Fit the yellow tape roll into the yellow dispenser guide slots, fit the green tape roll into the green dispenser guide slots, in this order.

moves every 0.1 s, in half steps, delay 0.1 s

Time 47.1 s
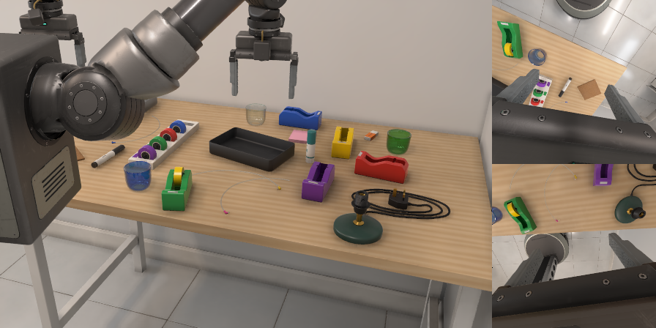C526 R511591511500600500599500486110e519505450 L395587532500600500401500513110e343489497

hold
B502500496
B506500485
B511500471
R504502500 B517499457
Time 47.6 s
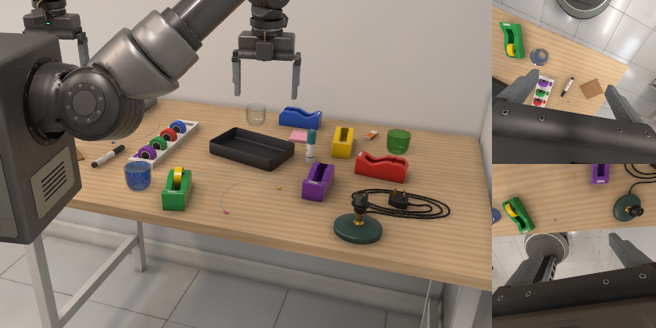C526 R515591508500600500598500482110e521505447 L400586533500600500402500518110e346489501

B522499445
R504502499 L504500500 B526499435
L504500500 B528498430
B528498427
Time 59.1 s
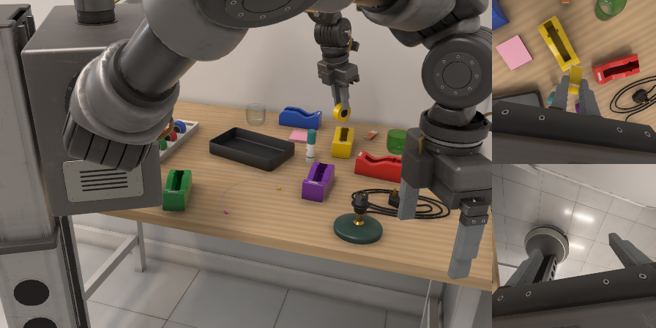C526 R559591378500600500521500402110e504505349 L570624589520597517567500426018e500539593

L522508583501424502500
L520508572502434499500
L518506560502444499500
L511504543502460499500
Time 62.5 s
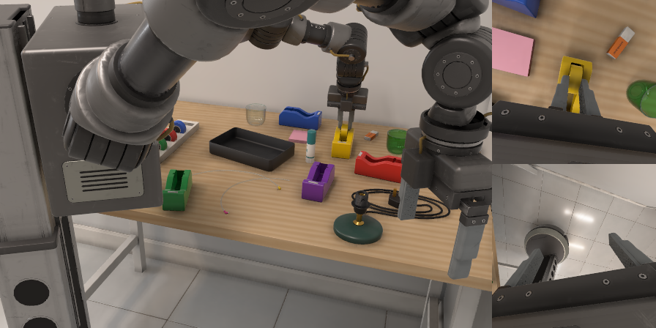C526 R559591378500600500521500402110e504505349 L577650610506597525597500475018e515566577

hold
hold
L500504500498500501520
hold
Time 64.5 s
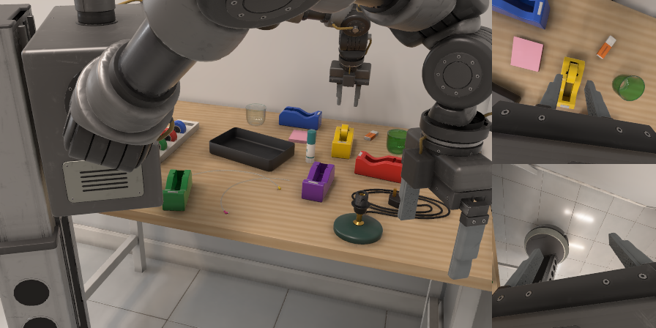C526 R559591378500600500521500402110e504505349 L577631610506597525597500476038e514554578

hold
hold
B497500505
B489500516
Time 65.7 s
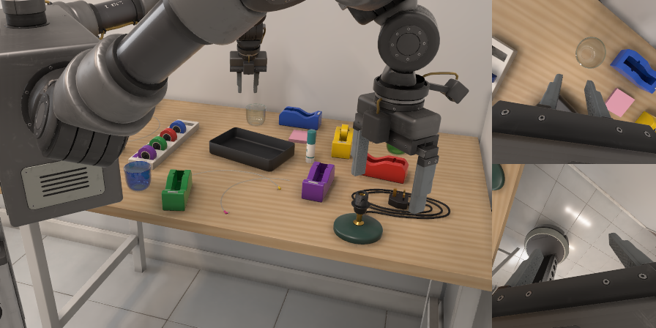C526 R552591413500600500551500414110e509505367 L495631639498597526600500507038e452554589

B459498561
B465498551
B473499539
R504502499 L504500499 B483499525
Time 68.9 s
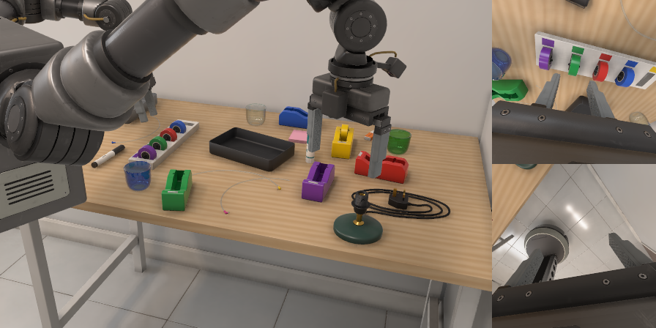C526 R541591433500600500567500426110e508505381 L433637592524597492531500595046e356557598

L508516497
L517534494501502497500
L523546492
L521550492500500500493
L515548494500500500500
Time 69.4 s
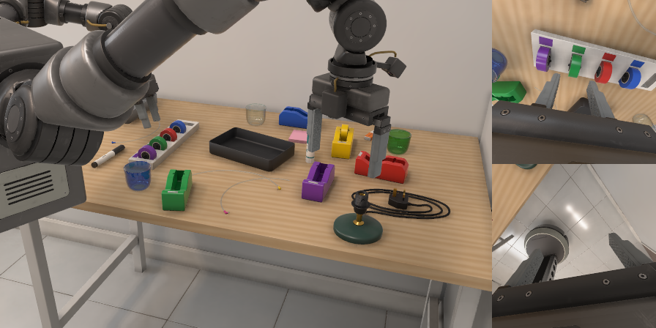C526 R541591433500600500567500426110e508505381 L436643591525597492532499595046e360562598

L508544497500500500489
L502536499
L500528500
L498518501
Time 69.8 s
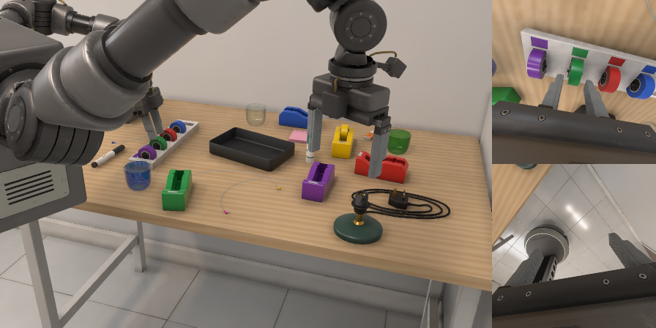C526 R541591433500600500567500426110e508505381 L437651591525597492532500595035e362565598

hold
hold
L499498498500500500474
hold
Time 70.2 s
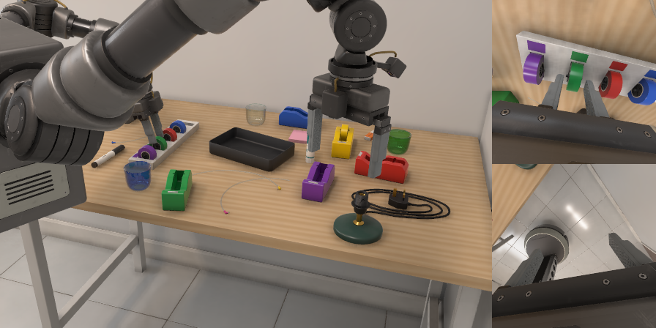C526 R541591433500600500567500426110e508505381 L437653591525597492531500595035e362567598

L500500500
hold
hold
hold
L500478500e498482501
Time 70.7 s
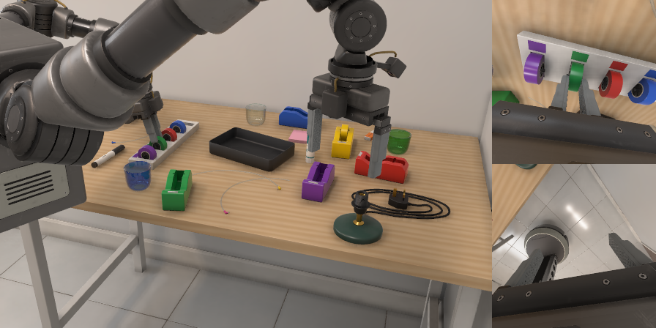C526 R541591433500600500567500426110e508505381 L437653591525597492531500595018e362567598

L500454500e497470499
L502426499e490456502
L501414497500502500500e493450498
L504408492500506500500e499450496
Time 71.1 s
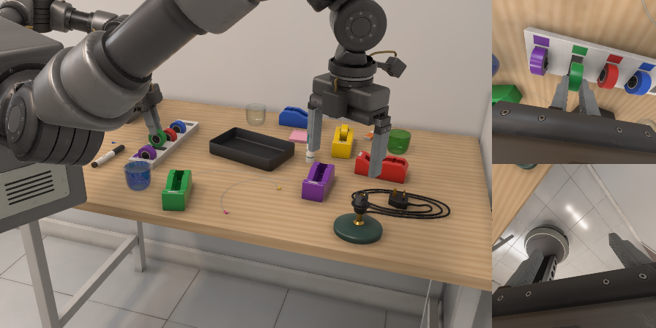C526 R541591433500600500567500426110e508505381 L437643591525596492532500595018e361559598

L508412482500514500500e506448493
L521424454500534500500
L533444428500554500500
L543462409500568500500
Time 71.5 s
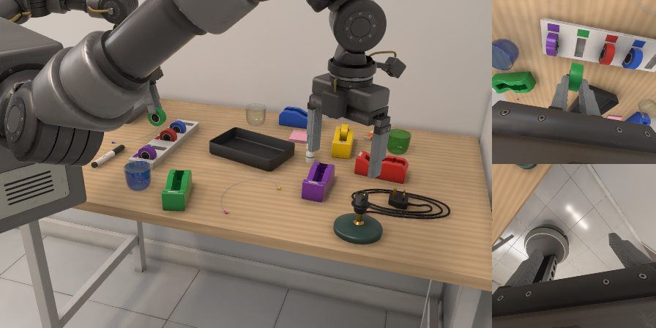C526 R541591433500600500567500426110e508505381 L440627585524596489546499589018e365550596

L547478402499574503500
L547490402499576503500
L545498402500576500500
L544508405499574498500e591486464
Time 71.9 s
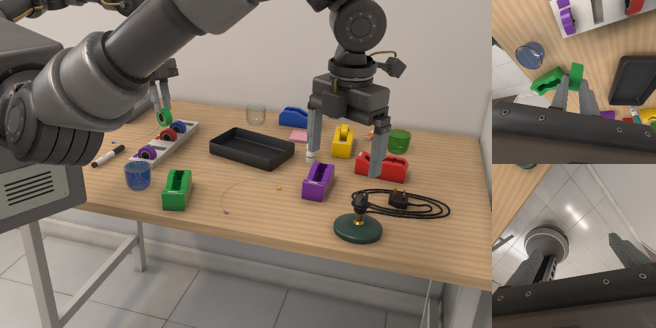C526 R541591433500600500567500426110e508505381 L448623568516597479580500561018e377547593

L541514408499572498500
L537514420500562500500
L531514433500552500500
L521510454500536500500
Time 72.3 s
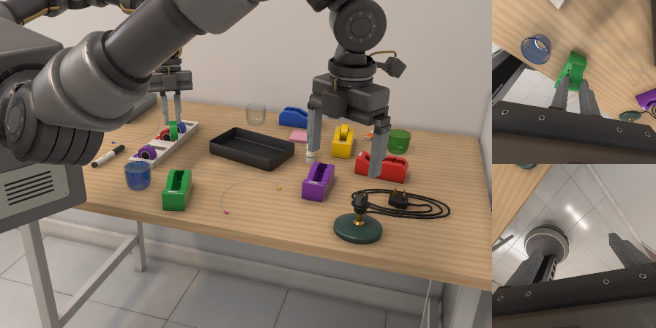C526 R541591433500600500567500426110e508505381 L457625549503597474599500512018e399545584

L512506470500524500500
L505502485500512500500
hold
hold
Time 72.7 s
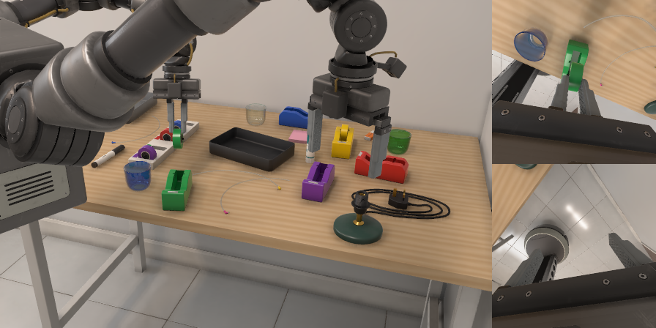C526 R541591433500600500567500426110e508505381 L460627543499597474600500497018e403545581

L500518489
L501538478
L500558472
L502564471
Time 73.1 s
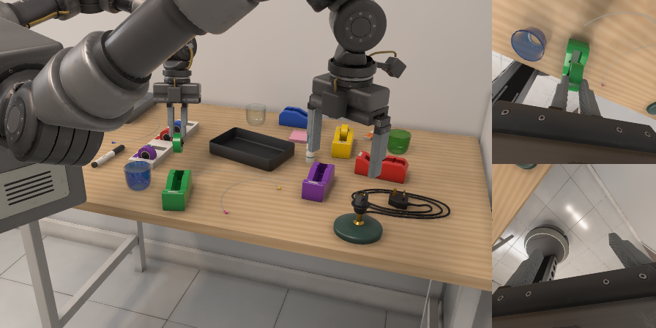C526 R541591433500600500567500426110e508505381 L460632541499597474600500497018e405549581

L501562480
L499552492499500498500
L498540501
L498532501e505516496
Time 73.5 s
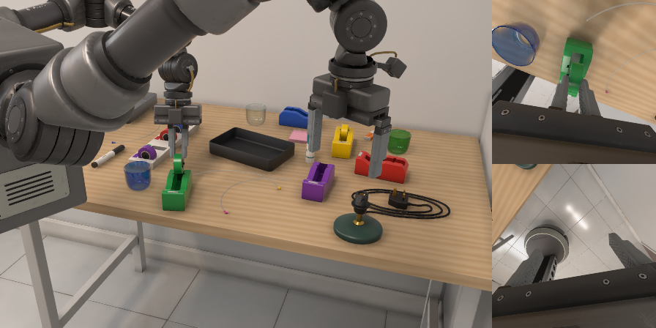C526 R541591433500600500567500426110e508505381 L460642537499597474600500497018e407556580

L500518500
L500506500
hold
hold
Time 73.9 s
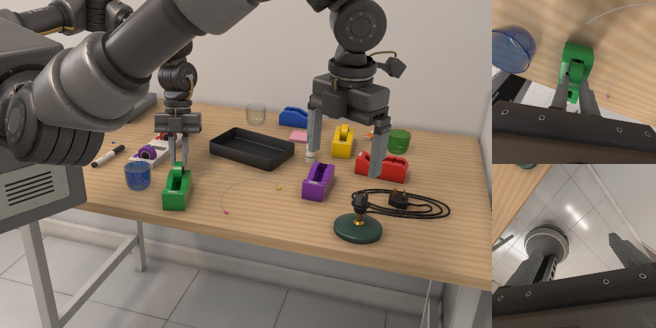C526 R541591433500600500567500426110e508505381 L460646537500596474600499497018e408558580

hold
L500502500
L499504498501502502500
L499506498
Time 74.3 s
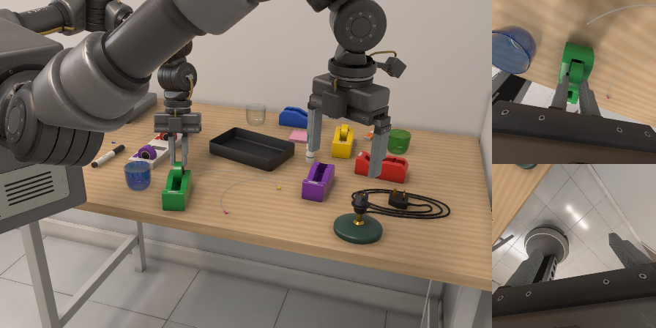C526 R541591433500600500567500426110e508505381 L460647538499597474600500496018e408558580

L499510498
L500512500
L500512500
L500512500
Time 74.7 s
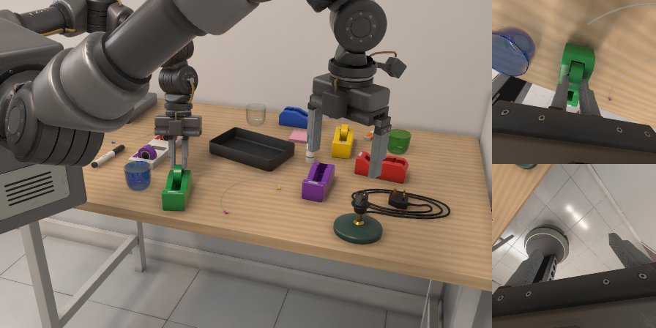C526 R541591433500600500567500426110e508505381 L460649537499597474600500496018e409559580

L500512500
L500508500
L500504500
hold
hold
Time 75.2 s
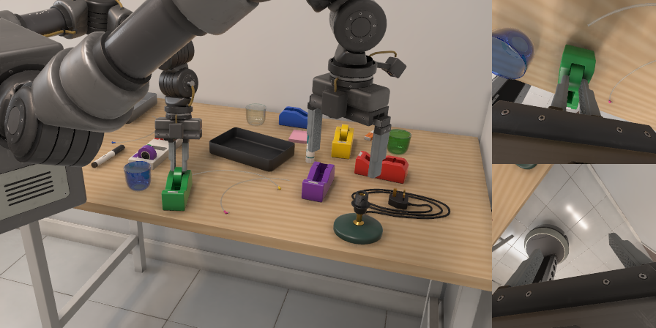C526 R541591433500600500567500426110e508505381 L460650537498597474600500496018e409560580

L500500500
hold
hold
hold
L500500500500500500520
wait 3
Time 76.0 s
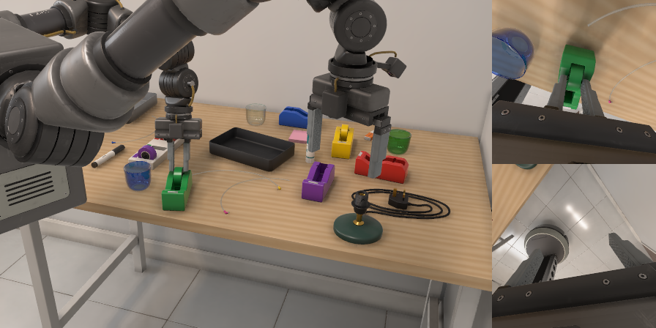C526 R541591433500600500567500426110e508505381 L460650537498597474600500496038e409560580

hold
hold
L501492502
L500476504
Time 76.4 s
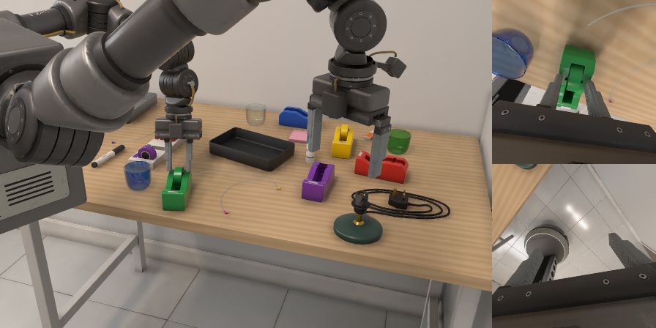C526 R541591433500600500567500426110e508505381 L460650537498597474600500496038e409560580

L501450508
L500422511
L500406513
L500408511
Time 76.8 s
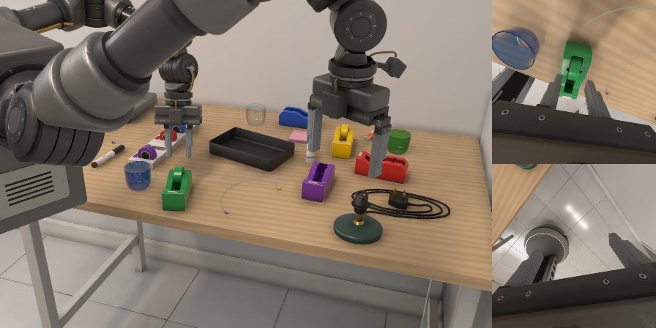C526 R541591433500600500567500426110e508505381 L460636539499597474600500496038e406551580

L499426509
L498446507
L500466504
L501482502
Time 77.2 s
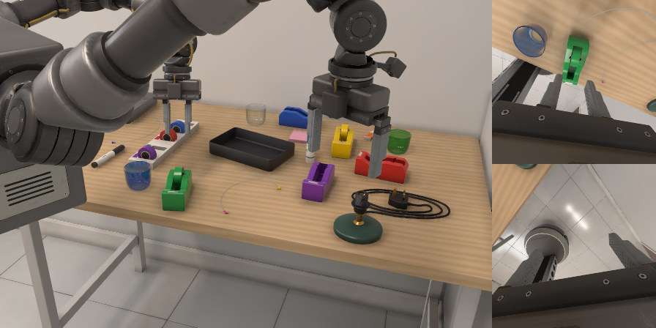C526 R541591433500600500567500426110e508505381 L460625541499597474600500496038e404544580

hold
L500500500
hold
hold
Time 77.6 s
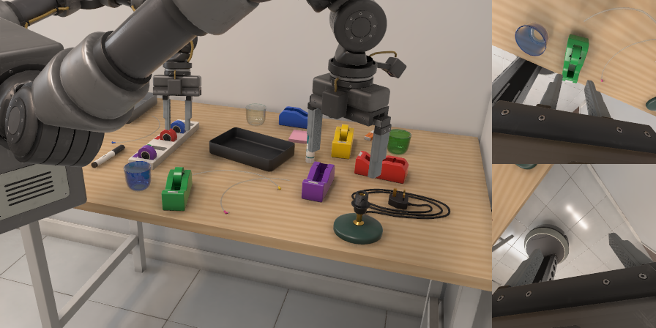C526 R541591433500600500567500426110e508505381 L460624541498597474600500496038e404544580

hold
hold
hold
hold
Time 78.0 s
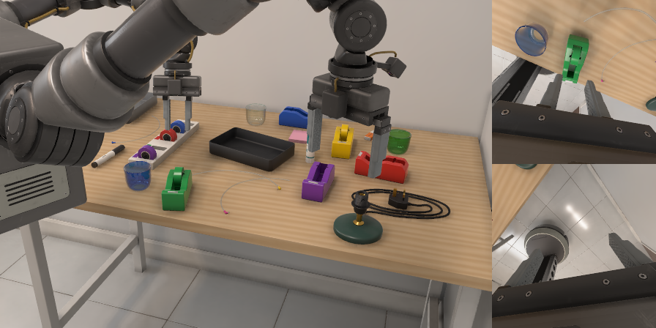C526 R541591433500600500567500426110e508505381 L460624541498597474600500496038e404544580

hold
hold
hold
hold
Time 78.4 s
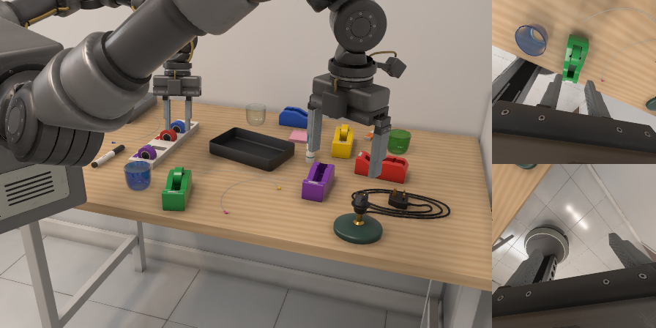C526 R541591433500600500567500426110e508505381 L460624541498597474600500496038e404544580

done
